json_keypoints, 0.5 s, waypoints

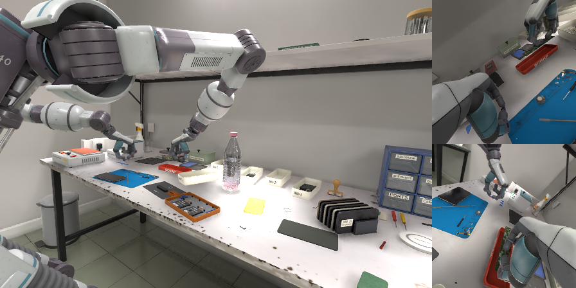R 680 -43 76, 1 2 -100, 20 98 2, 5, tips 24 40 134, 27 75 135, 9 56 79. L 575 247 64, 2 -1 -100, -98 22 -2, 1, tips 24 -42 134, 27 -72 135, 9 -55 83. Base. Camera -289 -701 362, 90 41 -16, 42 -91 4
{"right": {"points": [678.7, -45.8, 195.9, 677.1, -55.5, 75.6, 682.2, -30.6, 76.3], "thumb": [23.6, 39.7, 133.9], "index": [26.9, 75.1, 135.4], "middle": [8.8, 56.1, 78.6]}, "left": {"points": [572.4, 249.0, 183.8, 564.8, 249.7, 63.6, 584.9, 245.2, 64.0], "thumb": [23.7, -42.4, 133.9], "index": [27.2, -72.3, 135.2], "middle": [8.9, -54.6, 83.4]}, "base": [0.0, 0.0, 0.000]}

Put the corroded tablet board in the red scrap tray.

{"right": {"points": [677.2, -47.6, 196.9, 676.4, -54.3, 76.6, 680.4, -34.7, 77.2], "thumb": [24.5, 45.2, 131.9], "index": [27.8, 69.7, 132.8], "middle": [8.8, 55.1, 79.4]}, "left": {"points": [570.4, 246.8, 185.4, 563.4, 247.7, 65.2, 582.9, 243.3, 65.7], "thumb": [24.9, -44.5, 132.7], "index": [27.0, -70.4, 134.2], "middle": [8.9, -55.2, 83.0]}, "base": [19.3, 14.5, 0.005]}
